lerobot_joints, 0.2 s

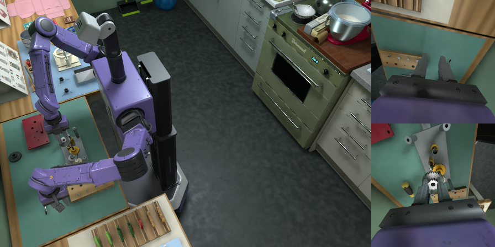R joints 138 14 57 117 -32 -60 8, 364 21 141, 1 13 -99, -100 9 0, 23. L joints 160 53 15 116 -38 -81 -35, 442 330 140, 0 0 -100, 100 0 0, 30. Torso joints 737. Base. Camera 229 988 1309, -28 -54 -79, -90 44 1
{"right_j1.pos": 138.5, "right_j2.pos": 13.8, "right_j3.pos": 57.0, "right_j4.pos": 116.8, "right_j5.pos": -32.4, "right_j6.pos": -59.9, "right_j7.pos": 7.5, "right_grip.pos": 24, "left_j1.pos": 159.9, "left_j2.pos": 52.9, "left_j3.pos": 14.8, "left_j4.pos": 115.8, "left_j5.pos": -38.1, "left_j6.pos": -80.8, "left_j7.pos": -35.4, "left_grip.pos": 32, "t1.pos": 736.7, "forward.pos": 0.0, "left.pos": 0.0, "turn_left.pos": 0.0}

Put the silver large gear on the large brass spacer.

{"right_j1.pos": 138.5, "right_j2.pos": 14.2, "right_j3.pos": 56.5, "right_j4.pos": 117.6, "right_j5.pos": -33.1, "right_j6.pos": -59.2, "right_j7.pos": 7.4, "right_grip.pos": 0, "left_j1.pos": 159.9, "left_j2.pos": 52.9, "left_j3.pos": 14.8, "left_j4.pos": 115.8, "left_j5.pos": -38.1, "left_j6.pos": -80.7, "left_j7.pos": -35.4, "left_grip.pos": 32, "t1.pos": 736.8, "forward.pos": 0.1, "left.pos": 0.0, "turn_left.pos": 0.0}
